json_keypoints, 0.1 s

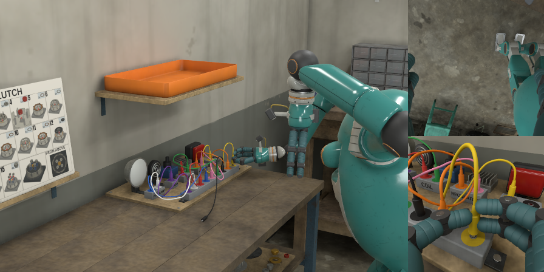R 562 -419 71, 98 16 -11, 18 -98 11, 3, tips 0 -12 130, 12 8 130, -12 8 132. L 232 371 325, 0 0 -100, 0 -100 0, 126, tips 0 75 145, 12 -74 147, -12 -74 147. Base. Camera 117 1714 752, 24 -93 -26, -97 -25 0
{"right": {"points": [444.3, -438.4, 83.8, 560.0, -407.6, 69.5, 564.0, -429.9, 72.1], "thumb": [0.0, -12.1, 130.3], "index": [11.5, 7.6, 129.6], "middle": [-11.5, 7.9, 132.0]}, "left": {"points": [232.2, 370.7, 445.2, 232.3, 297.6, 325.2, 232.4, 443.7, 325.2], "thumb": [0.0, 75.1, 145.4], "index": [11.5, -74.0, 146.6], "middle": [-11.5, -74.0, 146.6]}, "base": [0.0, 0.0, 0.000]}

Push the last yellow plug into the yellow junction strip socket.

{"right": {"points": [443.1, -437.8, 75.7, 559.0, -408.3, 61.1, 562.5, -427.9, 63.3], "thumb": [0.0, 6.0, 117.7], "index": [11.5, -4.4, 122.6], "middle": [-11.5, -9.0, 121.5]}, "left": {"points": [232.5, 370.3, 445.2, 232.5, 297.3, 325.2, 232.7, 443.4, 325.2]}, "base": [0.0, 0.2, 0.000]}
